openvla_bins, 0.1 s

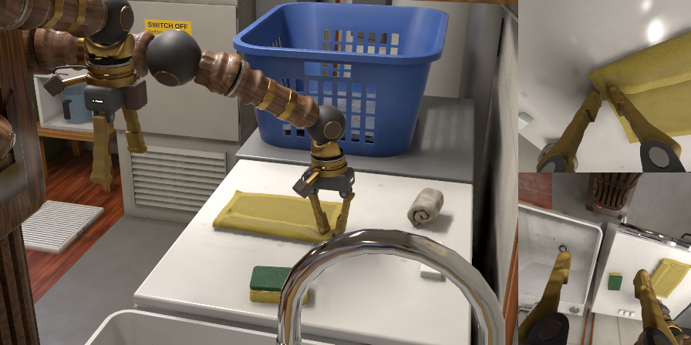R -204 -19 1007, 1 91 41, 28 -40 87, 100. L 140 106 1325, 9 92 38, -89 -9 44, 13. Camera 670, -1 -91 -42

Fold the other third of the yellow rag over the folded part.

128 128 128 128 128 128 255 128 128 128 128 128 128 34
